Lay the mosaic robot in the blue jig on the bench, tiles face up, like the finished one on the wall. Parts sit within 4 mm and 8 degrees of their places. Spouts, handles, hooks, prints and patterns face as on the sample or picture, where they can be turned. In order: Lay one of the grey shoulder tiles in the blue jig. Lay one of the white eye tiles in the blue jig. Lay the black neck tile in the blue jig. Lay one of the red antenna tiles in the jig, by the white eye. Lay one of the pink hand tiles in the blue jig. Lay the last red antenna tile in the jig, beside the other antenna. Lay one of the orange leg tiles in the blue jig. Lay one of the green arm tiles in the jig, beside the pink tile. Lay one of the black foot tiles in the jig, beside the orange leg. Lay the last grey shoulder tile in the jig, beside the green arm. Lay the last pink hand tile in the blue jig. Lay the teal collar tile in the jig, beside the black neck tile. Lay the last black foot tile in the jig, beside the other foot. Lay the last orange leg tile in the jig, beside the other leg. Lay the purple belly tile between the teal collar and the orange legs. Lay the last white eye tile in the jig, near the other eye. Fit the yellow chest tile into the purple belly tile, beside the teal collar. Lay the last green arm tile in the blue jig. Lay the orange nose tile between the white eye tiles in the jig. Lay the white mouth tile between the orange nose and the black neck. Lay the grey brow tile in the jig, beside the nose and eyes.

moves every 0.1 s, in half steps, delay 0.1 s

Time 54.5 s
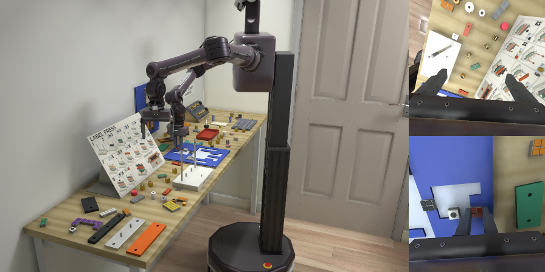C520 R465688719500600500407500536020e490586781 L451637620500600500400500503110e514539592

hold
hold
R503500501500500500510
R503500501500500500506
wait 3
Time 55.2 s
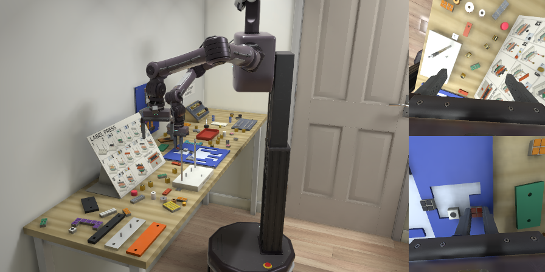C520 R465688719500600500407500536026e490586781 L451637620500600500400500503110e514539592

hold
R503486503
R503464503
R519450506498502501500e493474520
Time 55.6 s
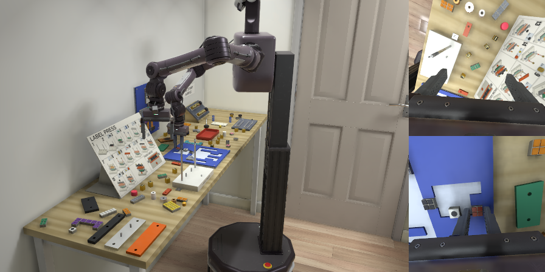C520 R465686720500600500407500536026e490586782 L451637620500600500400500503110e514539592

R552448514
R581458523500504500503
R595472524500506500500
R602486526e508488531
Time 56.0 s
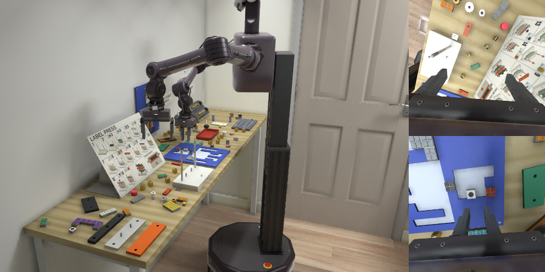C520 R478676723499600500408499539026e490582790 L451637620500600500400500503110e514539592

R602494528499504498500e505484526
R602498526499506498500
R604500527502506499500
R604500527502504499500
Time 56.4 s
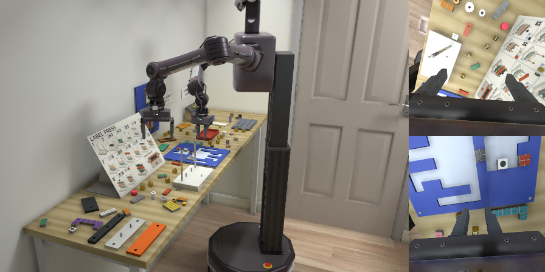C520 R500675728500600500409500542029e493581797 L451637620500600500400500503110e514539592

R602500528500504500500
R602508526499504498500
R599518525499506498500e521528509
R586524523e519528506
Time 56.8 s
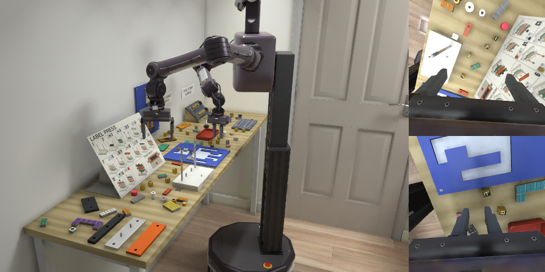C520 R523676734500600500411500546029e498587801 L451637620500600500400500503110e514539592

R569528519500504500500e524532508
R545524513e528528511
R522512507
hold
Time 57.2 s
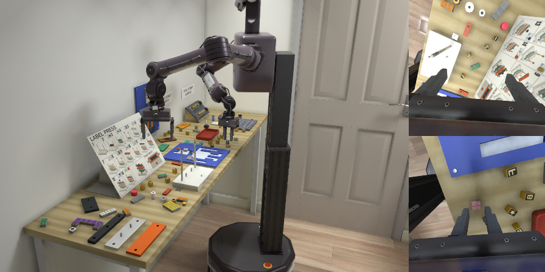C520 R535681737500600500412500548029e503593802 L451636620500600500400500503110e514539592

hold
hold
hold
hold
R503500501
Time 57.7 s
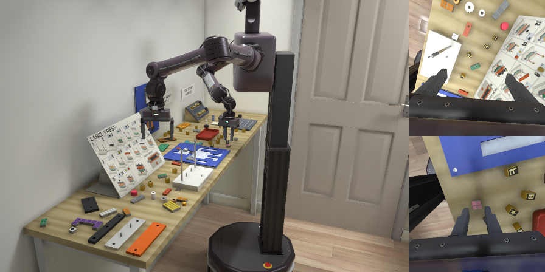C520 R535681737500600500412500548029e503594803 L451637620500600500400500503110e514539592

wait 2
R500514500500498500500
R500528500
R503530501
R501526504
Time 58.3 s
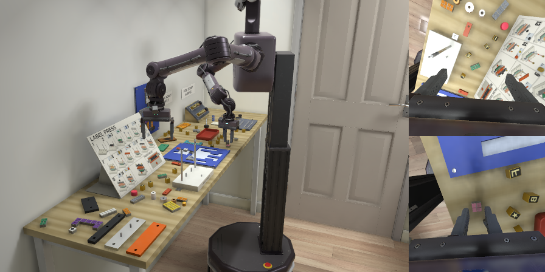C520 R535685736500600500412500547029e504595803 L451637620500600500400500503110e514539592

R503520503
R503516501
hold
hold
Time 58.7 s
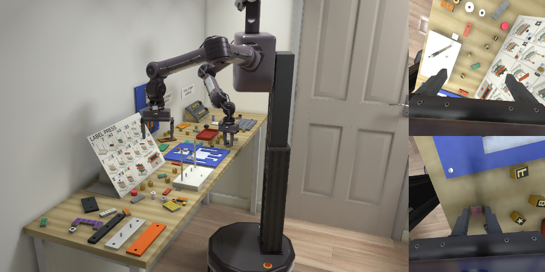C520 R535690737500600500412500547029e505596803 L451637620500600500400500503110e514539592

hold
R501500502500498500483
hold
hold
hold
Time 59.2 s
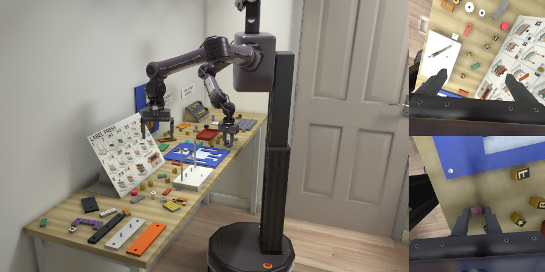C520 R535690737500600500411500546029e505596803 L451637620500600500400500503110e514539592

hold
hold
hold
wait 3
R503468501
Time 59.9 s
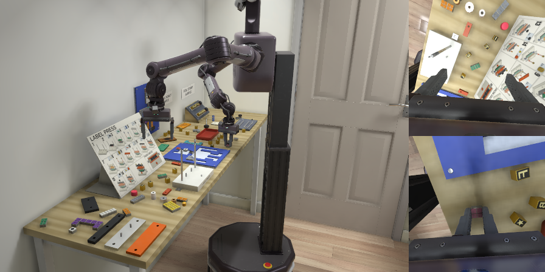C520 R535690737500600500411500546020e505596803 L451637620500600500400500503110e514539592

R499440498
R482438481501498502500e465480470
R464450462500494500500e441464439
R453470449500492500500e434454429
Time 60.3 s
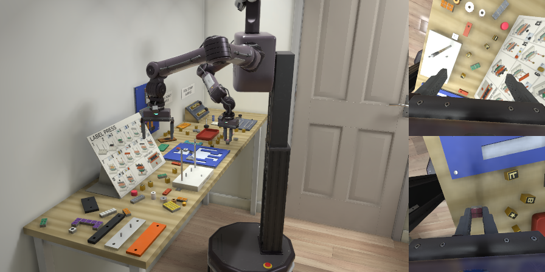C520 R534680735500600499411500546020e502593801 L451636621500600500400500503110e514539592

R450488446502492499500e452462435
R454502451500492500500e475482452
R460510457498492501500
R468520467498494501500
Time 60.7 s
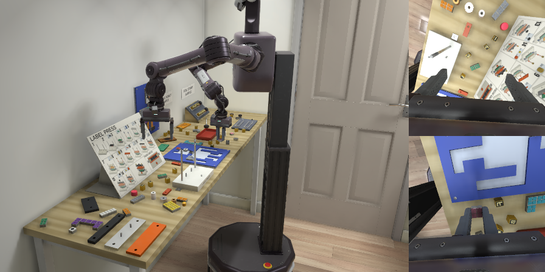C520 R521677722500600500408500539020e491587785 L451637620500600500400500503110e514539592

R473524474
R485528484500498500500
R495530493
R499526498
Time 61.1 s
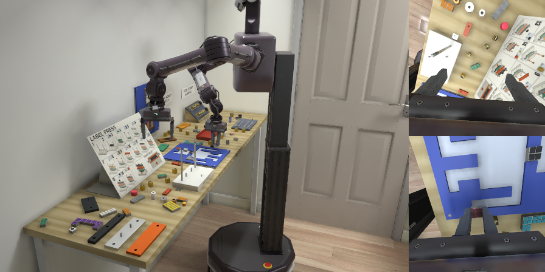C520 R517682717501600500407500537020e491588782 L451636620500600500400500503110e514539592

R503518501
R503510503
hold
hold
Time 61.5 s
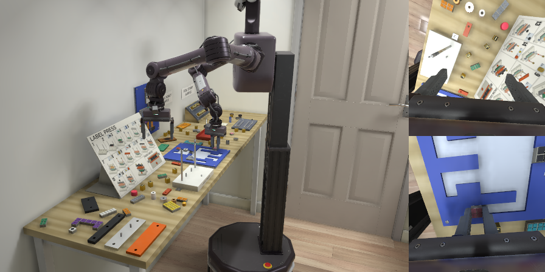C520 R516686717500600500407500537020e492590782 L451637620500600500400500503110e514539592

hold
R501502502
R501506502
R503506501
R504506500
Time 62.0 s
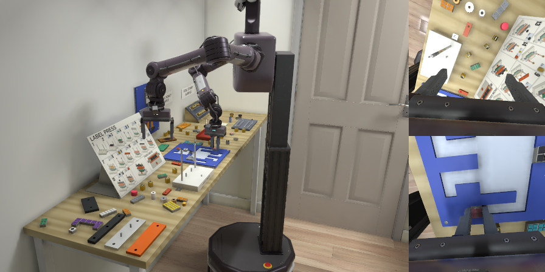C520 R516687717500600500407500537020e492590782 L451637620500600500400500503110e514539592

hold
hold
R503500501501498502510
R501500502501498502506
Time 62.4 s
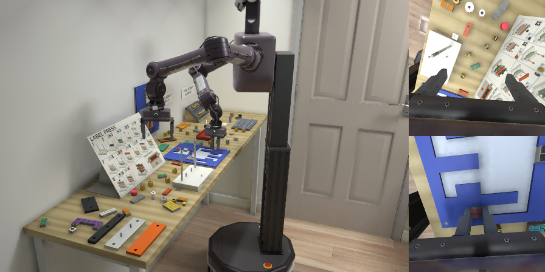C520 R516688717500600500407500537020e492591782 L451637620500600500400500503110e514539592

R501500502500500500500
hold
hold
hold
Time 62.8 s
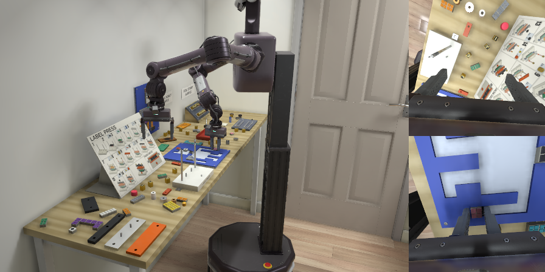C520 R516688717500600500407500536026e492591781 L451637620500600500400500503110e514539592

R503494501 L502502506
R503476501 L500520522500510504500e490518502
R501456508 L498538541497520508500e478530508
R497450537 L500546556492528507500e468530516
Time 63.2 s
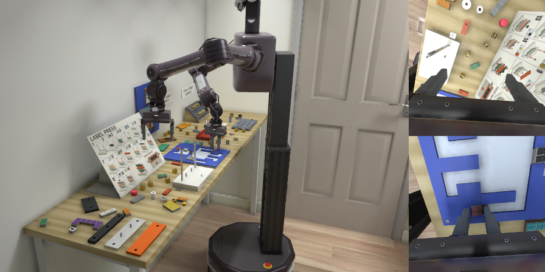C520 R516684717500600500407500536026e492590781 L451640623498600500400498509110e513540592

R492452569 L498542567490532508460e459522526
R490464592 L500534573489534506460
R491476602e529454605 L502526574489532504460
R496484602e542454606 L506520573486532503500
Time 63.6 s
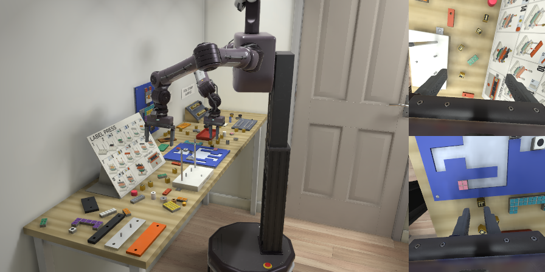C520 R514675732500600500407500536026e493582796 L450649637493600493406496533103e505545598

R498488603e557454607 L505518571486534503460
R503492604e575456607 L506518573488534502460
R505492603e589454601 L507516574489532504460
R509490603e605456591 L507516576489534506460
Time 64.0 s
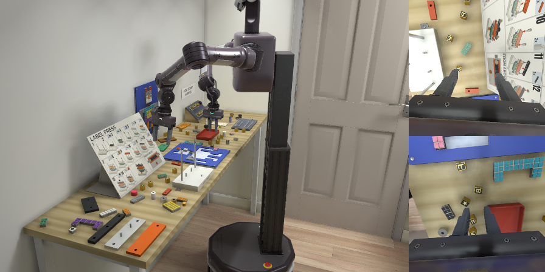C520 R514673755500600500407500536026e506572820 L451654654488598486417498556070e494545609

R513492602500500500500e624462586 L506518577490534508460
R517492602e639468569 L503518576492532507500
R522490603 L500520575492532507462
R524490602 L495522572493534509500
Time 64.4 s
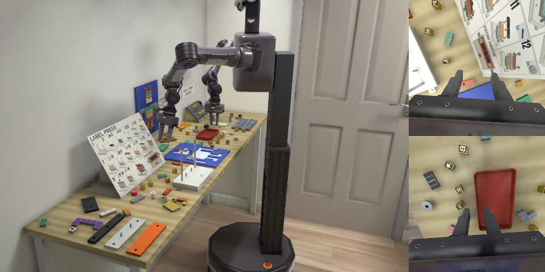C520 R516671778500600500407500536026e533563838 L451658671479596482434499575044e485547624

R527492599 L490524570493534511500
R532492597 L485524568495534510500
R534490596 L479526563496534512500
R538490595 L471526560496534512500
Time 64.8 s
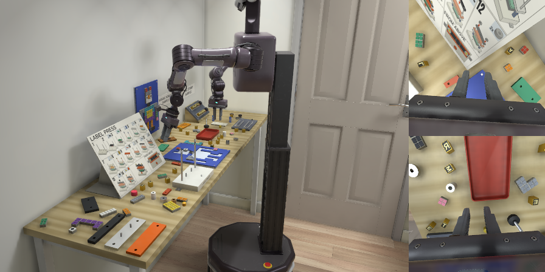C520 R523669800500600500407500536026e564555842 L448663687467593485456499590028e480551639

R542490593e593476475 L466528556496534512500e494534541
R545490590e581480471 L455526551498532511500e499536530
R545492586e563480474 L449526545498534511500e500536523
R540492572 L442526539498534511500e502538510
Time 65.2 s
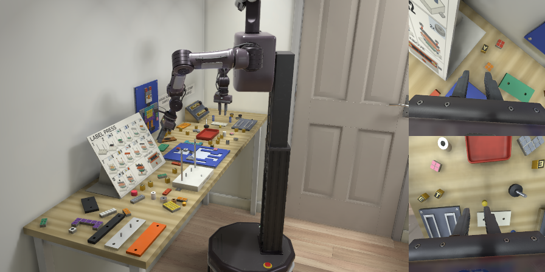C520 R532667821500600500407500536026e585549836 L439670700456590492480500598028e478558648

R533494554 L438528534500534511500e504540505
R520496529 L433528525501534513500e505536502
L432526517501532513500e506536500
R502498499 L440524512502528510500e507536497
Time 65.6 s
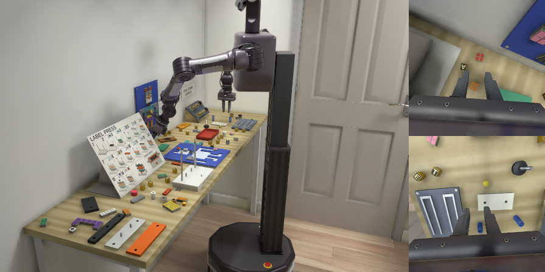C520 R537666831500600500407500536026e593546833 L423677708447585504509501600028e479568650

L455520506503522507500e507532495
L477510500502512506500e505518496
hold
L501496497
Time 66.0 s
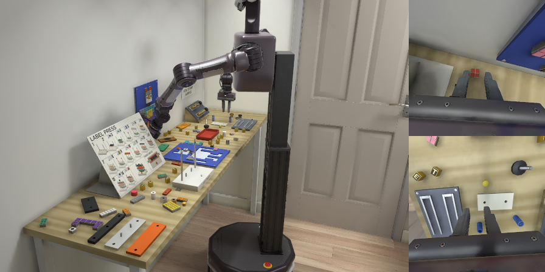C520 R537666831500600500407500536026e593546833 L416680709445583511520500598028e480572650

hold
hold
hold
L500500496
R502498495 L502500493
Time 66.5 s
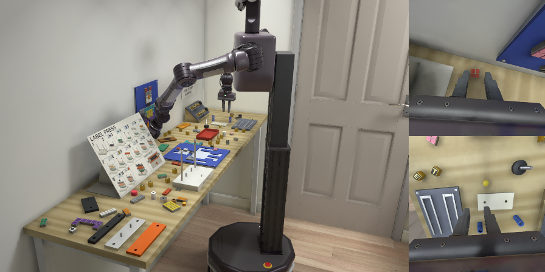C520 R537666831500600500407500536026e593546833 L416680709445583511519500598028e480572649

L502500493
hold
R501498497
hold
L502500499
L497512499500498500500
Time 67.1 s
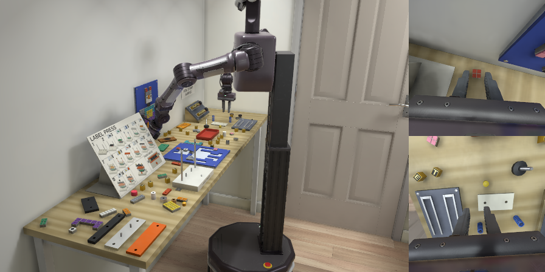C520 R537666831500600500407500536026e593546833 L416680708445583511519500598028e480572649

L492524501500494500500
L492528501
L492524501
L493518498
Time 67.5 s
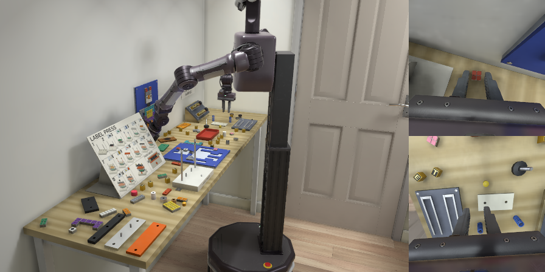C520 R537666831500600500407500536026e593546833 L414685709445583509517500599028e481576653

L497512497
L499506498e505514502
hold
hold
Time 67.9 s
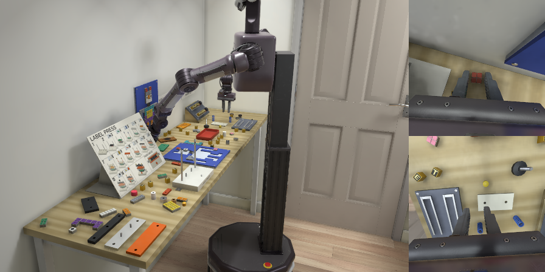C520 R537666831500600500407500536026e593546833 L413688709445583509517500599028e482579654

L501498497502500499483
hold
hold
hold
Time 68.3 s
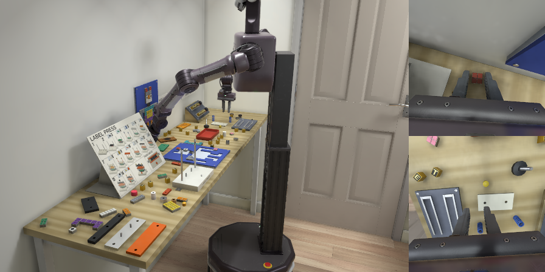C520 R537666831500600500407500536026e593547833 L413688709445583510517500599028e482580654

hold
hold
hold
L502498499500500500491
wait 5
L504498499
hold
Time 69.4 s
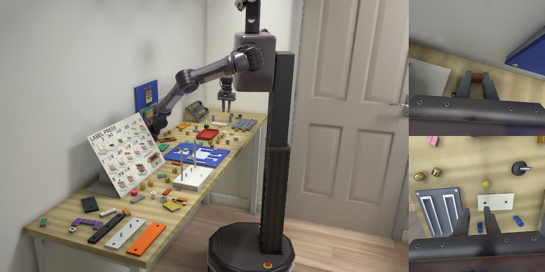C520 R537666831500600500407500536026e593547833 L413688709445583510517500599019e482580654

hold
hold
L514466497
L530436495
L549430494500504500500
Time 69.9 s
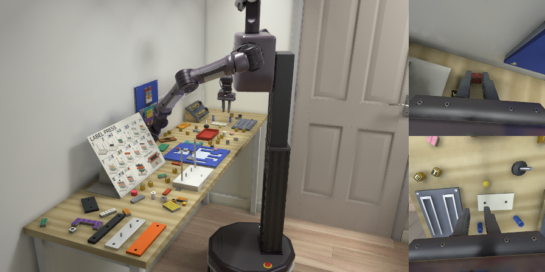C520 R537666831500600500407500536026e593547833 L415684709445583510517500599019e481575649

L570440497500508500500
L587458499500512500500
L599476501500514500500e502474465
L601492500500512500500e502484478
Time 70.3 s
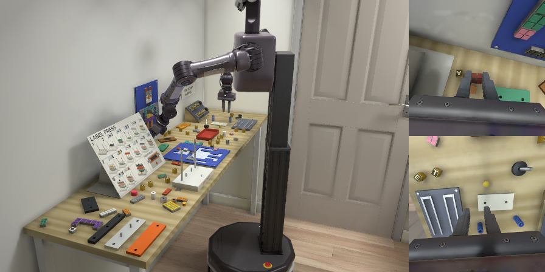C520 R537666831500600500407500536026e593547833 L428673709446583513522500597019e481568640

L595500503500512500500
L586512502500512500500
L577520499500510500500
L564526499502508499500e507524495
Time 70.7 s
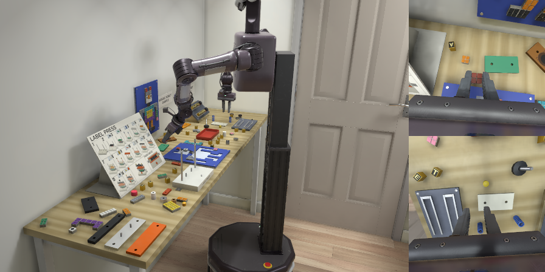C520 R537666831500600500407500536026e593546833 L449673710447583518532500595019e481566636

L549530499500506500500e509534490
L532534499500504500500e509534495
L517534500e508532499
L506528500e508528499
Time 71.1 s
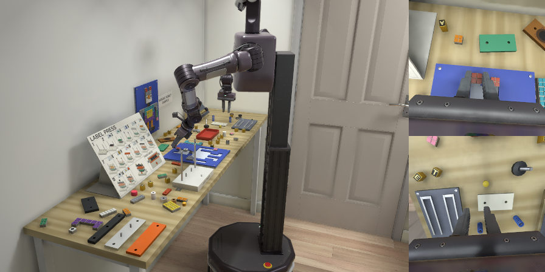C520 R537666831500600500407500536026e593547833 L460680710448583520536500593019e483572634

L502520499e507522497
L501510497e506514498
hold
hold
